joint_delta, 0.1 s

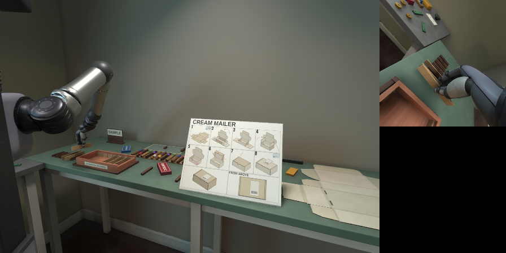R joints 132 24 19 104 17 -15 -85, 502 -72 86, 1 0 -100, 50 86 1, 0, tips 13 34 105, 20 46 105, 6 46 106, -9 35 47. Torso joints 794. Base. Camera -627 -513 411, 97 -14 -20, -14 -99 1

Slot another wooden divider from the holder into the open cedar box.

R569593416575475483433500t501511496i499496498m500494498r500500500 T501 B500500500
